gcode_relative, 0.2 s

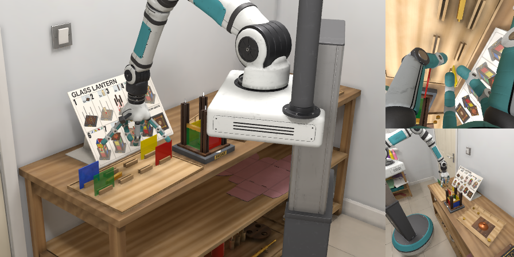R 531 -296 132, 8 -4 -100, 45 -89 7, 24, tips 0 -20 146, 113 -36 129, 12 16 146, -12 16 147, -113 -37 129. Base. Camera -107 1508 988, 21 -90 -39, -97 -24 1

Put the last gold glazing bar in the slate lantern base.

G91 G1 X7.5 Y12.5 Z-2.1 A1.3 B1.3 C-16.8 S24.3
